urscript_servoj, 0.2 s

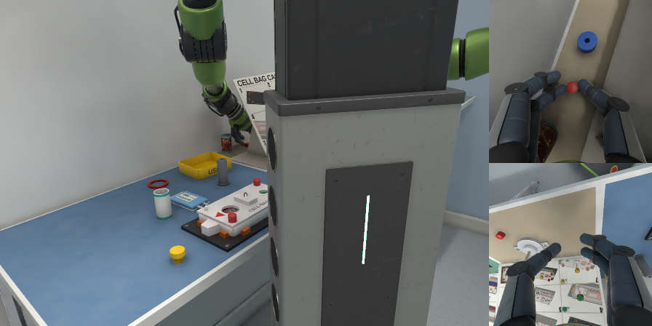R joints -52 -33 116 -47 -83 -58, 292 -118 947, 31 15 -94, -55 84 -5, 28, tips 0 -23 145, 12 22 147, -12 23 146. L joints -5 23 43 46 -64 24, 648 79 872, 58 -18 -79, -55 -81 -21, 19, tips 0 19 147, 12 -23 146, -12 -12 147. Torso joints 826. Base. Camera -610 212 1248, 94 -9 -34, -11 -99 -5
servoj([-0.9022, -0.5715, 2.0197, -0.8215, -1.4510, -1.0206]) # right
rq_move(198) # right
set_thumb([0.000, -0.023, 0.145]) # right
set_index([0.012, 0.022, 0.147]) # right
set_middle([-0.012, 0.023, 0.146]) # right
servoj([-0.0892, 0.4005, 0.7526, 0.8098, -1.1143, 0.4138]) # left
rq_move(216) # left
set_thumb([0.000, 0.019, 0.147]) # left
set_index([0.012, -0.023, 0.146]) # left
set_middle([-0.012, -0.012, 0.147]) # left
set_torso([0.826])
set_base([0.000, 0.000, 0.0000])

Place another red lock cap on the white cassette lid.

servoj([-0.9013, -0.5711, 2.0201, -0.8213, -1.4510, -1.0220]) # right
rq_move(197) # right
set_middle([-0.012, 0.022, 0.146]) # right
servoj([-0.0898, 0.4040, 0.7434, 0.8085, -1.1077, 0.4109]) # left
rq_move(221) # left
set_thumb([0.000, 0.018, 0.147]) # left
set_middle([-0.012, -0.007, 0.146]) # left
set_base([0.000, 0.000, -0.0004])
